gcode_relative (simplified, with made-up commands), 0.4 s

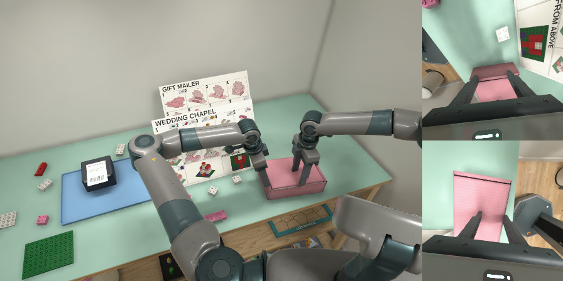R 594 -13 86, -5 -2 -100, -95 -30 5, 62. L 586 124 81, 10 -30 -95, 95 30 0, 84. Base. Camera -167 222 987, 71 10 -70, 13 -99 -1

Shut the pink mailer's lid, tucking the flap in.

T1 G91 G1 X0.0 Y0.7 Z17.8 A0.0 B0.0 C0.0 S62.2
T2 G91 G1 X0.0 Y0.0 Z0.0 A0.0 B0.0 C0.0 S84.4
